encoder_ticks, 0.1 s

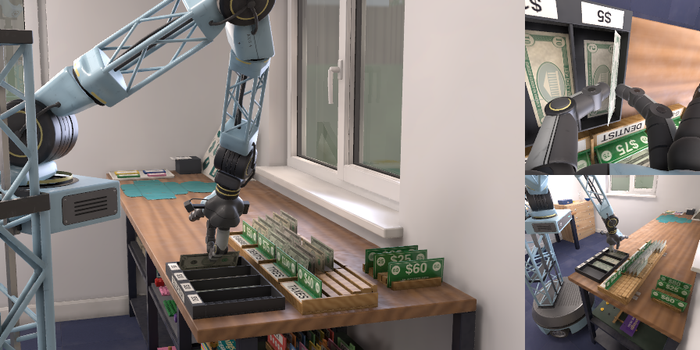R joints 61 53 47 131 -45 14 -38, 540 -54 66, 15 40 -90, 54 74 41, 7, tips 0 -16 176, 30 125 157, 0 14 178, -30 125 157. Torso joints 517. Base. Camera -819 -1223 539, 79 59 -15, 60 -80 0
2742,2647,2577,3540,1536,2212,1613,7,0,-16,176,30,125,157,0,14,178,-30,125,157,517,0,0,2048

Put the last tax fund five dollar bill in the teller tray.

2775,2595,2611,3561,1548,2233,1630,14,0,-20,176,30,124,158,0,17,178,-30,125,157,517,0,0,2048
